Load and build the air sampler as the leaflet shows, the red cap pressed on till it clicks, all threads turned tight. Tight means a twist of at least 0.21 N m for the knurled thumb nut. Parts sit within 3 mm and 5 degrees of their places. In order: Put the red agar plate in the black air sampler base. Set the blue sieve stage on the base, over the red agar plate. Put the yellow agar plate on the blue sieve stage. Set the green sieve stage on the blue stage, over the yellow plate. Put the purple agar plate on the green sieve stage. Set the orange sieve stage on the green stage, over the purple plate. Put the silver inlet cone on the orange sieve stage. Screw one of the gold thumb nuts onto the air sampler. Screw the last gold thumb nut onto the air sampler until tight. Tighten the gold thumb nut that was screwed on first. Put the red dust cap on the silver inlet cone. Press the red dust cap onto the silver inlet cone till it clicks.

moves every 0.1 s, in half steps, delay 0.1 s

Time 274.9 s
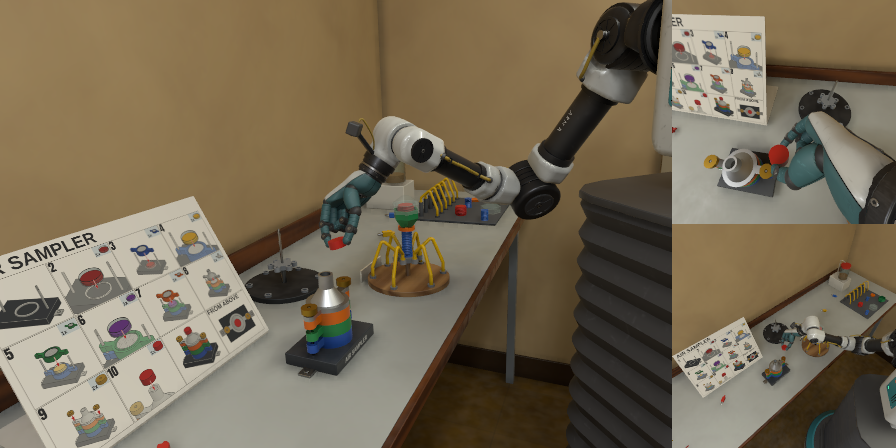C515 R497568469481581444421521557016t515525624i515568625m506545563r490543556l478542551e598558498

R486484413509484530500
R487496421506486525500
R487510440505490516500
R488518460
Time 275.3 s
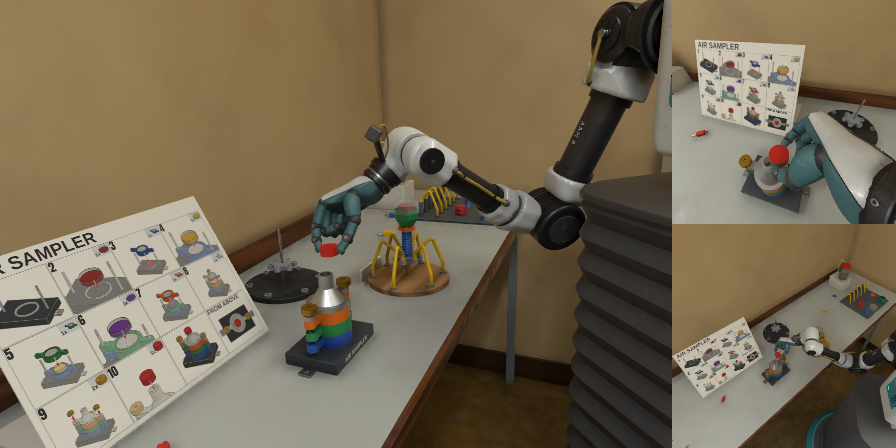C515 R494567453472579446413502549016t515525624i515568625m506545563r490544556l478542551e599567475

R491516476
R494512485499500502500
hold
R501500496
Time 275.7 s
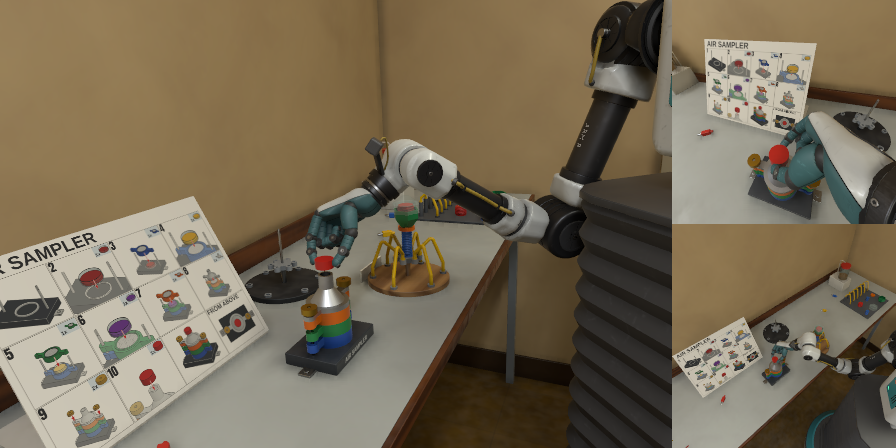C515 R492570449470579446412500548016t515525624i515568625m506545563r490544556l478542551e600568467

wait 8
R503498499
hold
hold
hold
R500502500
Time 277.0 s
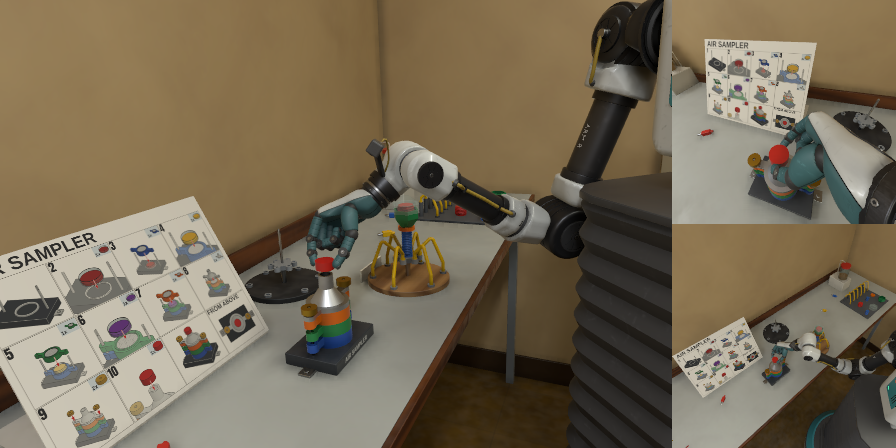C515 R492570449470579446412500548016t515525624i515568625m506545563r490543556l478542551e600569467

R502506501
R502510501
R502512501
R502512501
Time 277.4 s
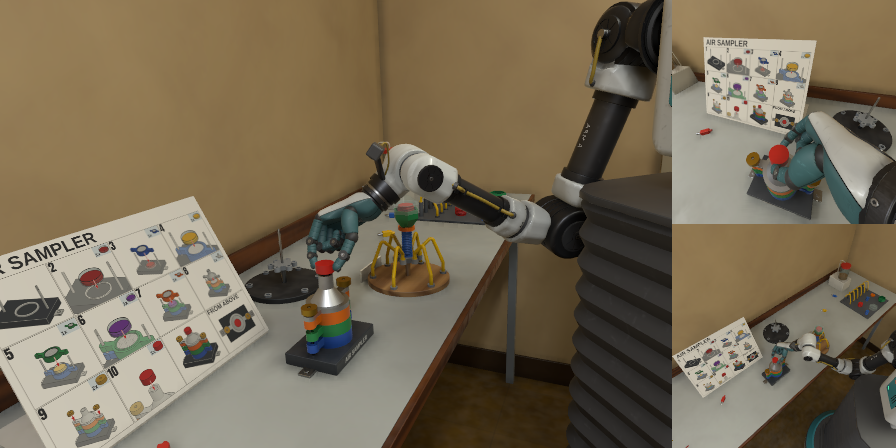C515 R492572449470579446412500548016t515525624i515568625m506545563r490544556l478542551e601569467

R503510499
hold
hold
hold
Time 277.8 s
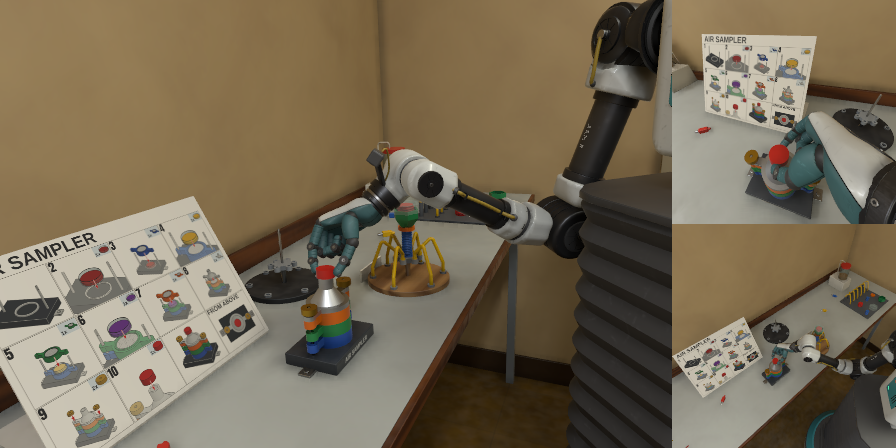C515 R492574449470579446412500548016t515525624i515568625m506545563r490544556l478542551e602569467

R501502498t502513497i501487497
R501506498t502511498i501490498
Rt501504499i501497499
Rt499499500i500501500
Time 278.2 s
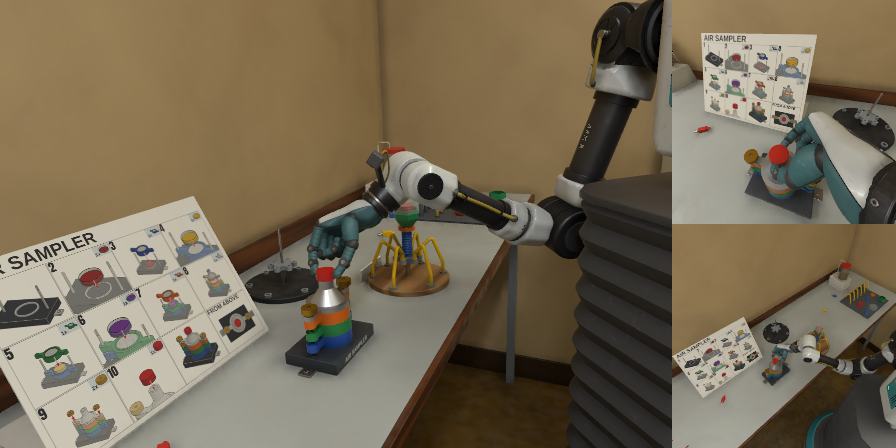C515 R492575449470579446412500548016t516525624i515568625m506545563r490544556l478542551e602569467

R501498498t499496500i500503500
Rt499495500i500505500
Rt499494500i500506500m500499505r500498504l501498503
Rt500496500m500499506l500499503
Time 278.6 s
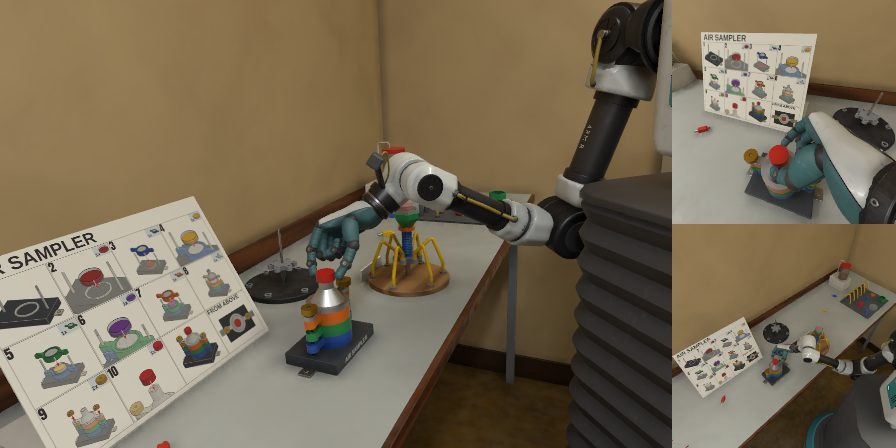C515 R492575449470579446412500548022t515521624i515572625m506545563r490543556l478542551e602569467

Ri500502500m500500506r500498507l500499504
Rm500500506r500499504l500499502
R501488496m500500506l501497504
R501480496r500500502l501498503
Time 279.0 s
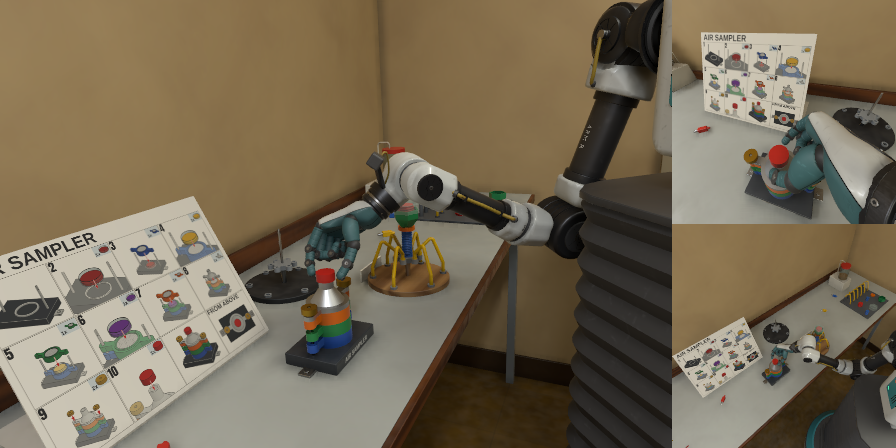C515 R492575449470579446412500548026t515518624i515575625m506544571r490541562l478540555e602569467

R501474496r500500502l501499503
R501476496m500500501r500500502
R501482496r500500502
Rl500501501
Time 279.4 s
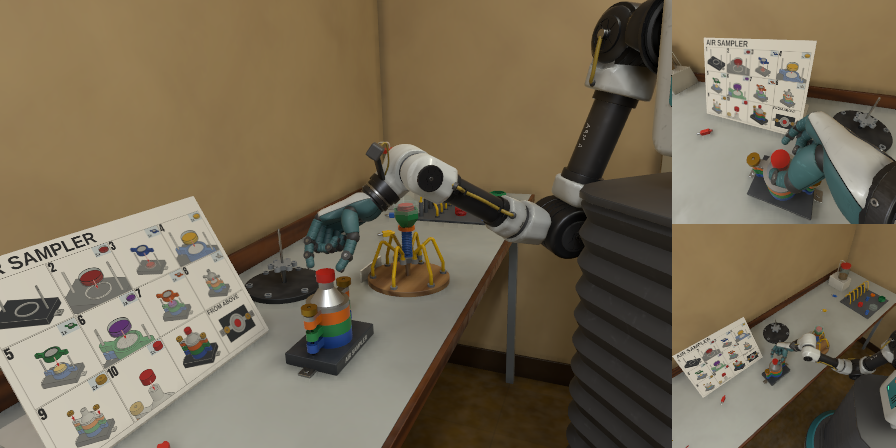C515 R492571449470579446412500548026t515518624i515575625m506544574r490541565l479538559e601569467

hold
Rt500505500i500495500
hold
Ri500495500
Rt500504500i500495500
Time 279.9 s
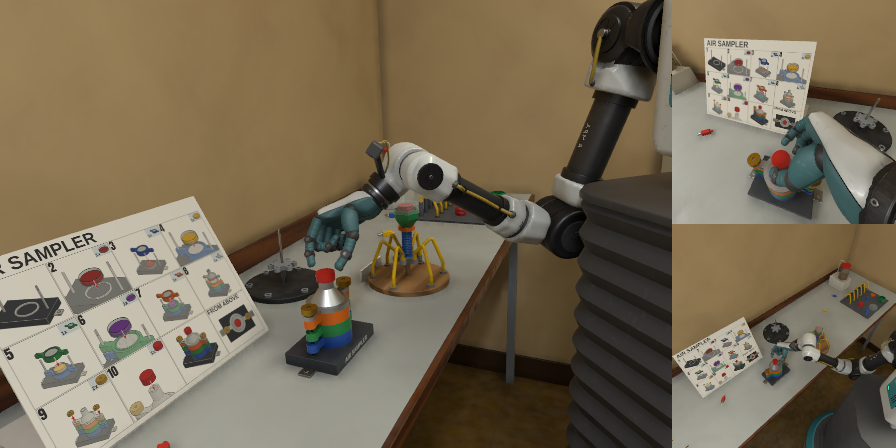C515 R492571449470579446412500548021t515521624i515572625m506544574r490541566l479539559e601569467

Rt500504500i500495500
Ri500495500
Rt500504500i500495500
Rt500504500i500495500
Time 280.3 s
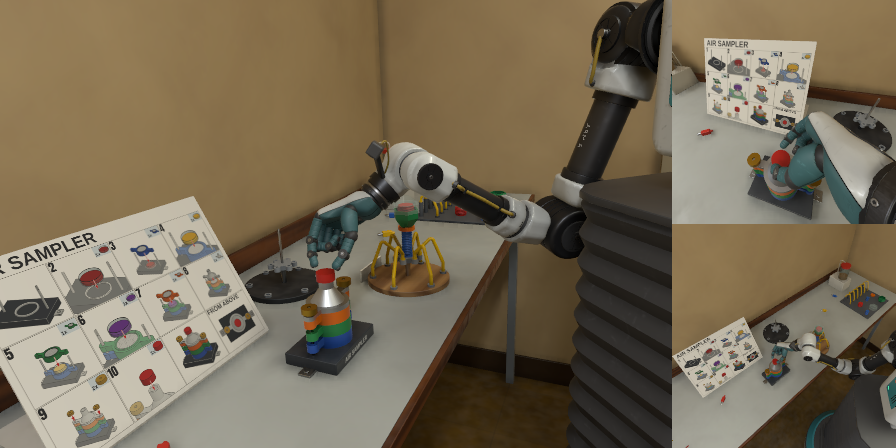C515 R492571449470579446412500548015t515526624i515567626m506544574r490541566l479539559e601569467

Rt499504500i500495500
Rt500504500i501494500
Rt500504500i501494500
Rt500504500i501494500
